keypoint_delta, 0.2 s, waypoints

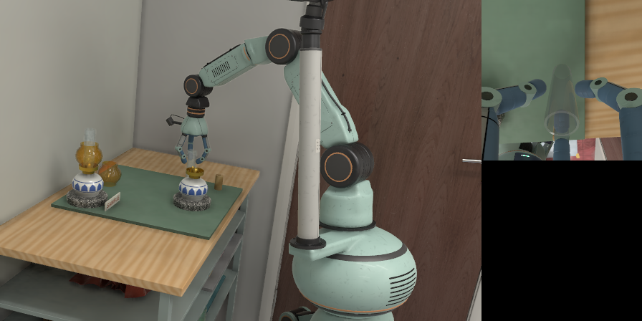R -102 546 1745, 0 100 -1, 74 0 67, 36, tips 0 -28 145, 22 13 144, -22 12 144. Base. Camera 640, 4 29 96, 99 -12 0

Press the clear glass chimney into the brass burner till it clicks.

R501536500488499492510499509t500495502i507504503m493504503 B501500501
